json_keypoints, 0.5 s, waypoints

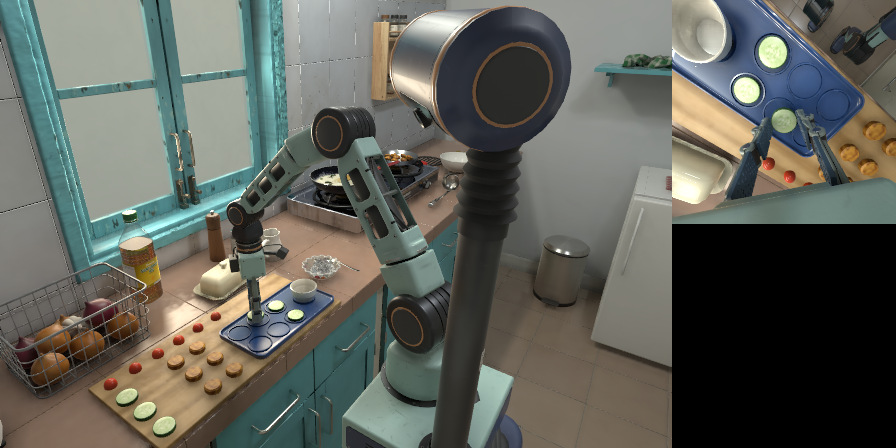R 513 -37 62, 0 0 -100, -80 60 0, 43. Base. Camera -209 618 750, 52 -74 -42, -82 -58 0
{"arm": {"points": [513.0, -36.9, 181.7, 537.8, -56.2, 61.7, 487.4, -18.5, 61.7]}, "base": [0.0, 0.0, 0.000]}

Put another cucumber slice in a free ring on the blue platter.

{"arm": {"points": [513.4, -45.9, 166.3, 540.8, -66.9, 46.3, 485.4, -25.6, 46.3]}, "base": [0.0, -0.1, 0.000]}
